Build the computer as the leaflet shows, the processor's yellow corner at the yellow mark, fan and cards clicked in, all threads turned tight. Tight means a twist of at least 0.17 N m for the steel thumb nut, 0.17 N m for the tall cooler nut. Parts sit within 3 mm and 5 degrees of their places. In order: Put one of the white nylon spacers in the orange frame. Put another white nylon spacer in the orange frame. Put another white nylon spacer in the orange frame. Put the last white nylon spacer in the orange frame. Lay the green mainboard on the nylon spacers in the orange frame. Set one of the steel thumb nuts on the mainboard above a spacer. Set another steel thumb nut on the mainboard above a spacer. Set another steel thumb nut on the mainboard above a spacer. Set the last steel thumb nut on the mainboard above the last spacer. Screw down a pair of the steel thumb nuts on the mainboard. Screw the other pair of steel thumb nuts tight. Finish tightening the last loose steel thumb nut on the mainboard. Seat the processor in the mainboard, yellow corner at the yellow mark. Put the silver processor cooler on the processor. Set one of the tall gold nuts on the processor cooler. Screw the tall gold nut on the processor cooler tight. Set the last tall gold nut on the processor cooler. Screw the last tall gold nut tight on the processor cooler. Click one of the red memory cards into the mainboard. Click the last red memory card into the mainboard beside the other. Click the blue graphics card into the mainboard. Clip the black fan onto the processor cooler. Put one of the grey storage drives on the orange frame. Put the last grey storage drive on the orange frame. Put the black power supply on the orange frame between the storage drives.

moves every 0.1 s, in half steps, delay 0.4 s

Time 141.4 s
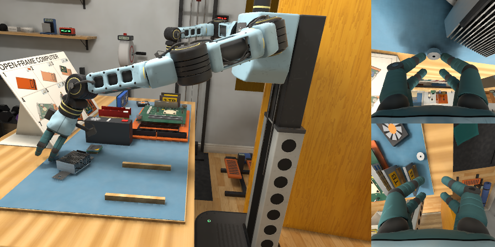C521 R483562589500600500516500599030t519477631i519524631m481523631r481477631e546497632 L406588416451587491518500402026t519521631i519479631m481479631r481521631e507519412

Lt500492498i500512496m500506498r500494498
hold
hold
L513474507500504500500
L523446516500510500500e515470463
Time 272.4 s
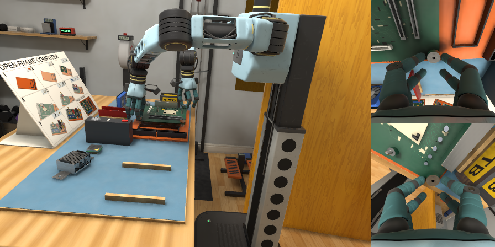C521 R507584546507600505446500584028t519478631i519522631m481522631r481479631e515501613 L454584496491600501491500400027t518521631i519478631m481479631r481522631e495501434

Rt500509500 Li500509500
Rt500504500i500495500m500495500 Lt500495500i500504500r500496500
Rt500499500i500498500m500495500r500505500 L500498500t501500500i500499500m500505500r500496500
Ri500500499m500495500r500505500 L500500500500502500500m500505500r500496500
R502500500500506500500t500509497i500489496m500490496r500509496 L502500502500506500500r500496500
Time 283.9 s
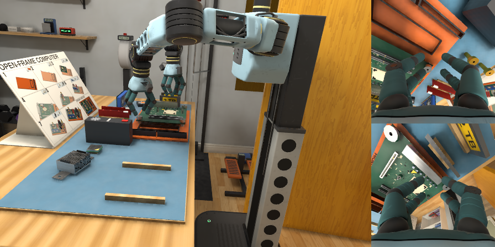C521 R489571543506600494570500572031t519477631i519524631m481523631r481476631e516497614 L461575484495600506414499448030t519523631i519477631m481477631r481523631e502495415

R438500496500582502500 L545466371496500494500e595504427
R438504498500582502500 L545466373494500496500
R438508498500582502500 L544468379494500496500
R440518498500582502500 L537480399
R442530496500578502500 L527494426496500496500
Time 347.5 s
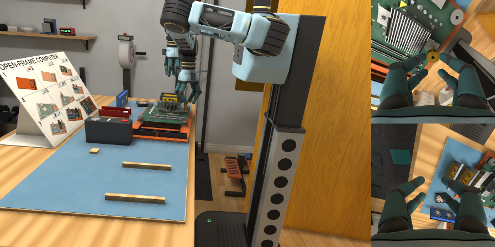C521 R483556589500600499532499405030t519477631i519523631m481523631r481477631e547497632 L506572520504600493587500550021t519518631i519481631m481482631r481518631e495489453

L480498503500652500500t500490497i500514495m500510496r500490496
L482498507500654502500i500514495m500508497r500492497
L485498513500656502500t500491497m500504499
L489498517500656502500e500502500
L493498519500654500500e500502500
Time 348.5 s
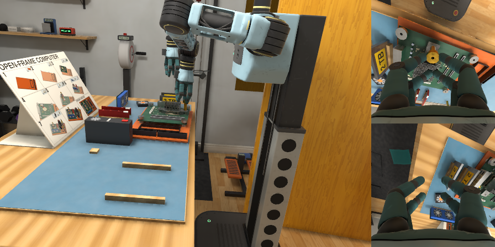C521 R483556589500600499532499405030t519477631i519523631m481523631r481477631e547497632 L500572522492600498528500404018t519516631i519482631m481493627r481506627e495490453

L521498511502654500500
L525498508500654500500
L526498502500654500500
L526498498500654500500e498512498
L526498492500654500500e498512496
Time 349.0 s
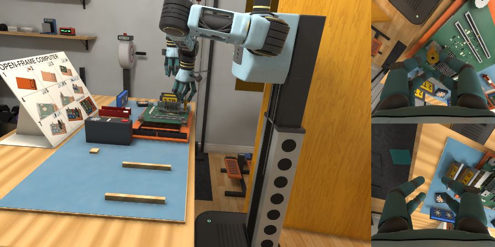C521 R483556589500600499532499405030t519477631i519523631m481523631r481477631e547497632 L501572527495600507419500441018t519516631i519482631m481493627r481506627e494492452

L523498488500656500500e498510496
L521498485500644500500t500495499i500507498m500501500r500499500e500508500
L517498483500626500500t499500500i500499500m500500499r500499500
L511498485500592500500t500502500i500498500m500498500r500502500
L507498489500554500500t500504499i500496500m500496500r500504500
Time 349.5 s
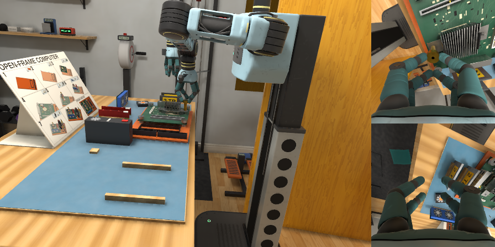C521 R483556589500600499532499405030t519477631i519523631m481523631r481477631e547497632 L506572528504600508411500546018t519517631i519482631m481493627r481506627e494494451

Li500496500m500496501r500505500
Lt500502500i500498500
Lm500498500
Lm500494502r500506502
L500498500500494500500m500492502r500508502
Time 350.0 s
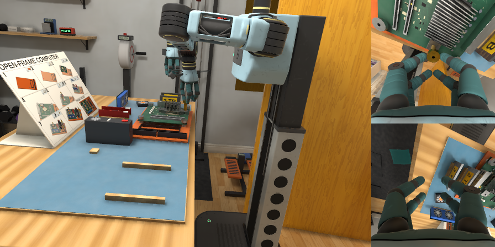C521 R483556589500600499532499405030t519477631i519523631m481523631r481477631e547498632 L508572525508600503464500593024t519520631i519480631m481490628r481509628e494496451

L498500504500470502500r500508503
L496500506500438502500m500494502r500506502
L493502511500400502500e500492504
L489500511502372500500e500490502
L485500511502356500500e500488502
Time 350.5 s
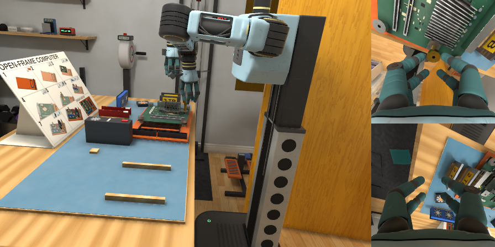C521 R483556589500600499532499405030t519477631i519523631m481523631r481477631e547498632 L508572525508600503463500593027t519522631i519478631m481483630r481516629e494496451

L482500507502348500500m500499500r500501500e502484506
L480498501500346500500
L480498497500346500500
L479498493500346500500
L481500489502346500500e503488508
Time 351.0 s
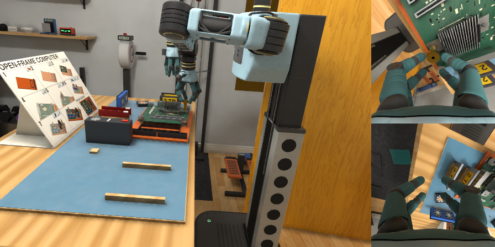C521 R483556589500600499532499405030t519477631i519523631m481523631r481477631e547497632 L506573528503600508408500540027t519522631i519478631m481479631r481521631e494495451

L485500483502344500500
L489498479502344500500
L492498476500346500500
L496498476500346500500e500494504
L502498478500346500500e500494506
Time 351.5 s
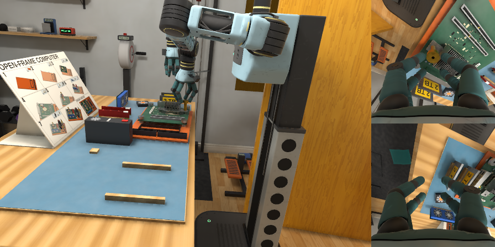C521 R483556589500600499532499405030t519477631i519523631m481523631r481477631e547497632 L501573527494600507423500436027t519522631i519478631m481478631r481521631e494492452

L508498477500346500500e500494504
L513500479500346500500e500498504
L517500479500346500500e500498502
L519500483500346500500e502494504
L523500486500344500500
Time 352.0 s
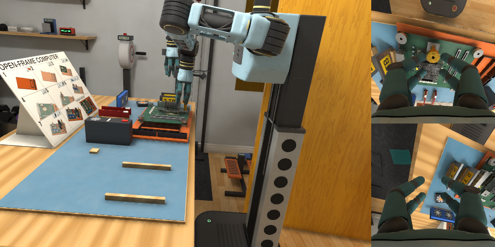C521 R483556589500600499532499405030t519477631i519523631m481523631r481477631e547497632 L500572523492600498524500403027t519522631i519478631m481478631r481521631e495490453

L524498492500344500500
L524498498500348500500t500495500i500505500m500505500r500495500
L520498503500366500500e500498502
L516500503500394500500t500495500i500505500m500505500
L508500499500458500500t500500499i500500499m500505500r500495500
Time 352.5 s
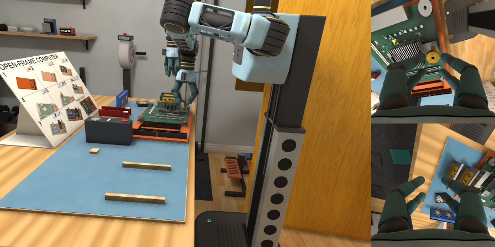C521 R483556589500600499532499405030t519477631i519523631m481523631r481477631e547497632 L503573519498600492598500478027t519522631i519478631m481478631r481522631e495489453

L500500496500524500500t500496499i500505498m500504499r500496499
L490498495500586500500t500493498i500510497m500508497r500492497
L484498495500624500500t500491497i500514495m500510495r500490495e500500504
L480498497500644500500r500492496
L480498501500652502500t500491497i500514495m500506498r500494498
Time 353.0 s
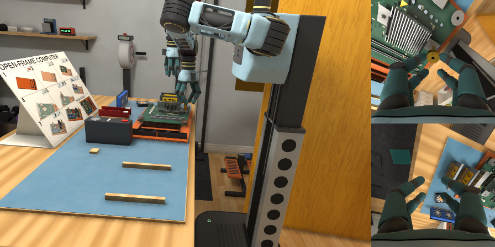C521 R483556589500600499532499405030t519477631i519523631m481523631r481477631e547497632 L506572520504600493587500550021t519518631i519481631m481484631r481516631e495489453

L480498507500654502500e500502500
L483498511500654500500
L487498515500654500500
L491498519500654500500e500500500
L497498520500656500500
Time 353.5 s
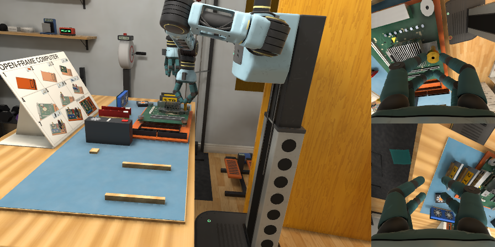C521 R483556589500600499532499405030t519477631i519523631m481523631r481477631e547497632 L503572519498600492596500472018t519517631i519482631m481493627r481507627e495490453

L502498522500656502500
L506498522500654500500
L511498519500654500500e498508494
L515498517500654500500e500504498
L519498513500654500500e500504498
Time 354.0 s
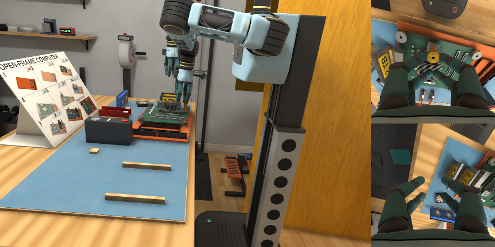C521 R483556589500600499532499405030t519477631i519523631m481523631r481477631e547497632 L500572523491600499506500400018t519517631i519483631m481493628r481507628e495490453

L523498508500654500500e497512492
L524496504500654500500e498512494
L524498500502656500500e498514494
L526498494500656500500e498514494
L523498490500656500500e498514494
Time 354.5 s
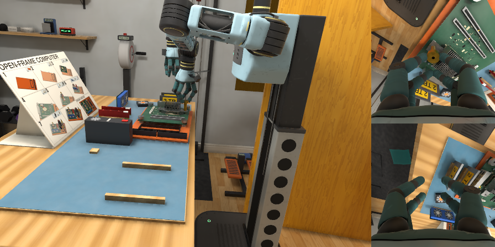C521 R483556589500600499532499405030t519477631i519523631m481523631r481477631e547497632 L501573527495600507420500440018t519517631i519483631m481493628r481507628e494492452

L521498487500652500500t500493498i500510497m500502499r500498499e500510500
L517498485500634500500t500497499i500503499m500501500r500499500
L513496485500610500500t500501500i500499500m500499500r500501500
L507496489500572500500t500503500i500497500m500497500r500503500
L505498492t500505500i500496500m500495500r500505500
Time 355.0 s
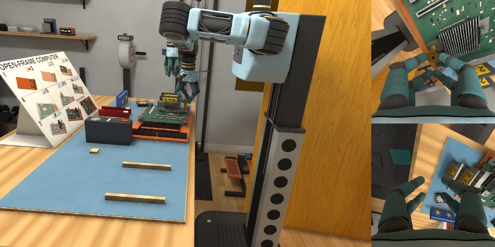C521 R483556589500600499532499405030t519477631i519523631m481523631r481477631e547497632 L507572528505600507417500555018t519517631i519483631m481493628r481507628e494495451

hold
Lt500501500m500494501r500506501
Li500501500m500493502r500507502
Li500501500m500492502r500508502
L500500502500484500500m500493502r500507502
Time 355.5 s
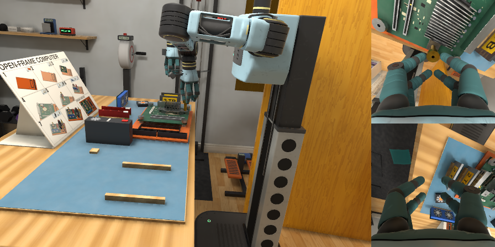C521 R483556589500600499532499405030t519477631i519523631m481523631r481477631e547498632 L508572525508600503464500593026t519521631i519479631m481490628r481510628e494496451

L498502504500456500500
L495502508500420500500m500497501r500503501e500494504
L491502511500386500500e500490504
L487500511500364502500e500488502
L485500509500352502500e500490502
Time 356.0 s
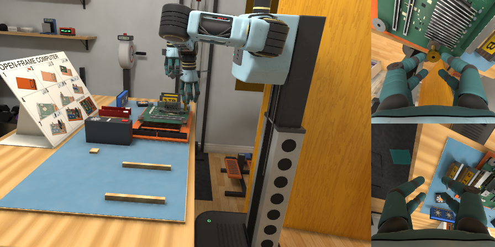C521 R483556589500600499532499405030t519477631i519523631m481523631r481477631e547498632 L508572526508600503460500592027t519521631i519479631m481481630r481519630e494496451

L482498505502348500500e502486506
L480498499502346500500
L480498495502346500500
L481498489500346500500
L483500485500344500500e503488510
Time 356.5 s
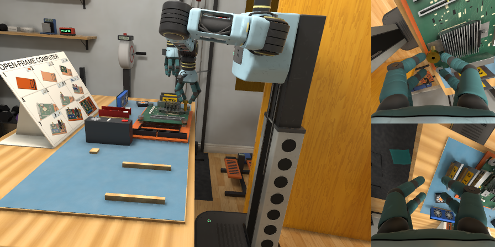C521 R483556589500600499532499405030t519477631i519523631m481523631r481477631e547497632 L505573528502600508405500530026t519521631i519479631m481479631r481521631e494495451

L487500483500344500500
L491500481500346500500
L494498478500346502500
L500498476500346502500e500494504
L504498476500346502500e500494502
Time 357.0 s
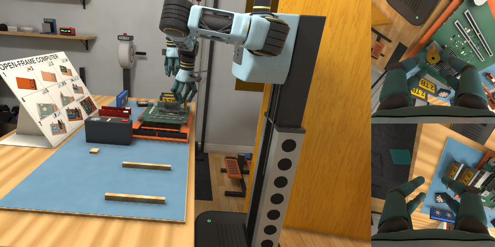C521 R483556589500600499532499405030t519477631i519523631m481523631r481477631e547497632 L501573527494600506431500428026t519521631i519479631m481479631r481521631e494492452

L508498477502346500500e500496502
L515500479502344500500e500498500
L519500481500344500500e500498500
L521500485500346500500e500500500
L523498490500346500500e500500500
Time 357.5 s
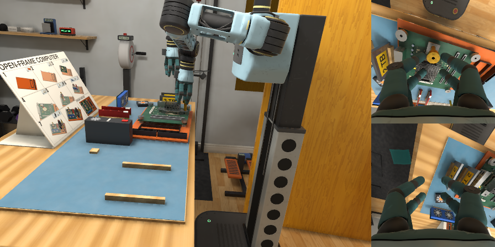C521 R483556589500600499532499405030t519477631i519523631m481523631r481477631e547497632 L500573522491600497534500406026t519521631i519479631m481479631r481521631e495491453

L524498496500346500500e500500500
L522498498500356500500t500495500i500505500m500505500r500496500e500498500
L520500503500374500500e500498500
L512500501500424500500t500495500i500505500r500496500e500500500
L504500498500492500500t500500499i500500499m500504500r500496500e500502500
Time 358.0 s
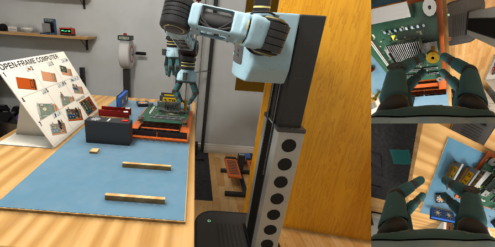C521 R483556589500600499532499405030t519477631i519523631m481523631r481477631e547497632 L504573519499600492599500489026t519521631i519479631m481479631r481521631e495490453

L494498494500558500500t500498499i500503499m500501500r500499500e500502500
L486498495500608500500t500495498i500508497m500506498r500495498
L482498497500636500500t500491497i500514495m500510496r500491496e500500502
L480500499500648500500t499490497i500515495m500511496r500489496e500500502
L480500503500652500500r500492497
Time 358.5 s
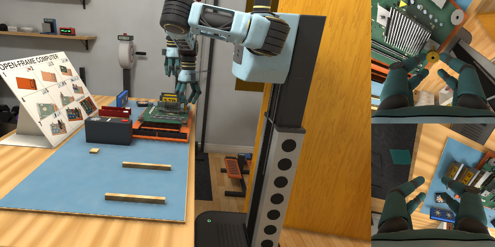C521 R483556589500600499532499405030t519477631i519523631m481523631r481477631e547497632 L506573520504600492588500548021t519518631i519481632m481484631r481517631e495490453

L482498507500654500500r500496499
L485498513500656502500m500502499e500502500
L489498517500656502500t500491497
L493498519500654502500
L497498520500654500500e500502498
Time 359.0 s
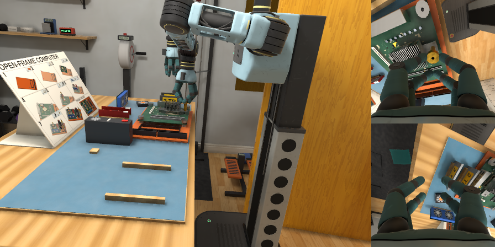C521 R483556589500600499532499405030t519477631i519523631m481523631r481477631e547497632 L502573520497600492592500461018t519517631i519483631m481494628r481508627e495490453

L501498520500654500500e500502500
L508498522500654500500e500502500
L511498519500654500500
L517498517500654500500
L521498513500656500500e498512494
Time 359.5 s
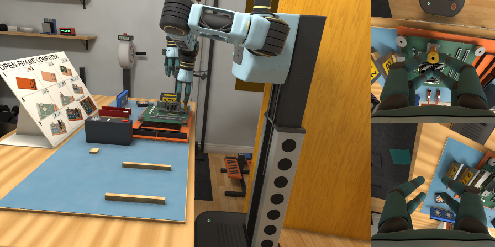C521 R483556589500600499532499405030t519477631i519523631m481523631r481477631e547497632 L500573524491600500495500400018t519517631i519483631m481494627r481507628e495491453

L523498508500656500500e498510496
L524498504500654500500e498512494
L526498498500654500500e498514494
L526498492502654500500e500510496
L523498488500654500500
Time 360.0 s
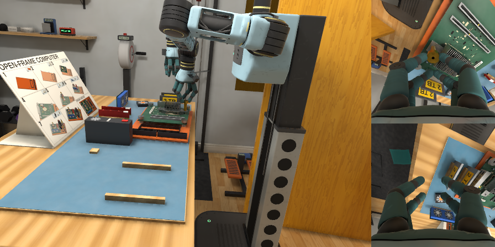C521 R483556589500600499532499405030t519477631i519523631m481523631r481477631e547497632 L502573528497600508408500460018t519517631i519483631m481494627r481507628e494493452

L519498487500644500500t500495499i500506498m500501500r500499500
L517498485500626500500t500499500i500499500m500501500r500501500
L511498487500592500500t500502500i500498500m500498500r500502500
L507500489500554500500t500504500i500496500m500496500r500504500e500498502
L504500494t500504500r500504500e500494504
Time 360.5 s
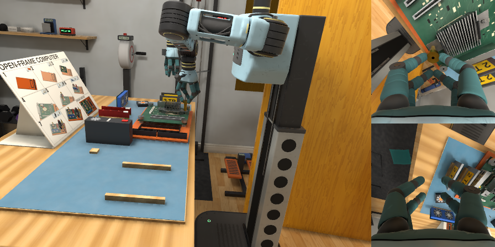C521 R483556589500600499532499405030t519477631i519523631m481523631r481477631e547498632 L506573527505600507417500555018t519517631i519483631m481494627r481507628e494495451

Lm500497500e500496504
Lt500500499i500500499m500493501r500506501
Lt500499500i500501500m500491502r500507502
L502498498500494500500t499500500i500501500m500491502r500507502
L500500502500470500500t500501500i500500501m500493502r500506502
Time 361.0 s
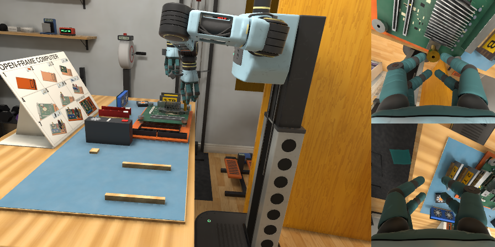C521 R483556589500600499532499405030t519477631i519523631m481523631r481477631e547498632 L509572525508600503465500594027t519521631i519478631m481490628r481511628e494496451

L496502506500438500500i500499500
L493502511502400500500r500503501
L489500511502372500500e500494500
L485500509500356500500e500490500
L482498505500348500500e503482508
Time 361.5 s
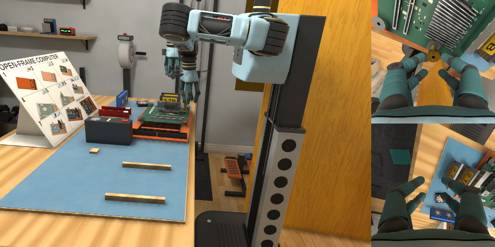C521 R483556589500600499532499405030t519477631i519523631m481523631r481477631e547497632 L508572526508600503461500592026t518521631i519479631m481481630r481519630e494496451

L480500501500346500500
L480498497500346500500
L479498493500346500500
L481498489500346500500e503486508
L485500485500346500500
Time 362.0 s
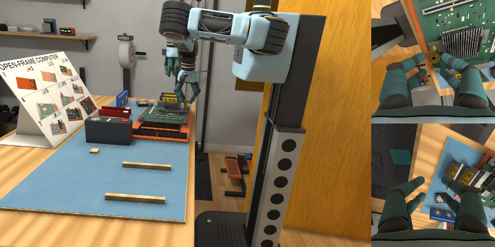C521 R483556589500600499532499405030t519477631i519523631m481523631r481477631e547497632 L505573528502600508402500519028t519522630i519478631m481479631r481521631e494494451

L489500481500346502500
L492498478500344502500
L496498476500344502500e500496502
L502498476502346500500e500496502
L506500476502346500500e500496502
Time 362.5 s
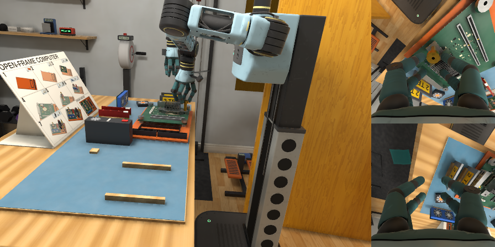C521 R483556589500600499532499405030t519477631i519523631m481523631r481477631e547497632 L501573526494600505439500420028t519522630i519478631m481479631r481521631e494492452

L512500477500346500500e500498502
L517500479500346500500e500498502
L521498485500346500500e500500502
L521498489500346500500e500500500
L524498492500344500500e500500500
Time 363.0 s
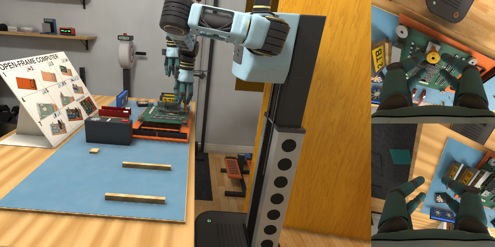C521 R483556589500600499532499405030t519477631i519523631m481523631r481477631e547497632 L500573522492600497534500406028t519522630i519478631m481479631r481521631e495491453

L524500496500348500500t500496500i500505500m500504500r500496500e500500500
L522500500500364500500e500500500
L516500503500394500500r500496500e500500500
L508498501500458500500i500499500m500504500r500496500e500500500
L498498498500524500500t500502501r500496501e500500502
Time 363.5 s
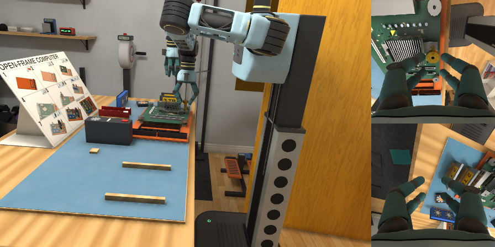C521 R483556589500600499532499405030t519477631i519523631m481523631r481477631e547497632 L504573519500600492600500500028t519522630i519478631m481479631r481521631e495490453

L490498495500586500500t500499500i500505499r500497500
L484500495500624500500t500494498i500511497m500507498r500493497
L482500497500644500500t500490497i500516495m500511496r500489495e500502500
L480500501500652500500e500500500
L482498505500654500500i500514495e500500500
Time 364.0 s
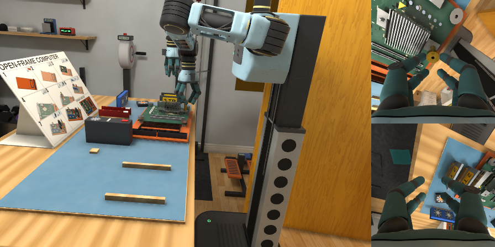C521 R483556589500600499532499405030t519477631i519523631m481523631r481477631e547497632 L506573520504600492589500545023t519519631i519480631m481484631r481516631e495490453

L485498511500656502500i500514495
L489498515500654502500e500500500
L491498517500654502500
L495498520500654500500
L501498520500656500500e500502500
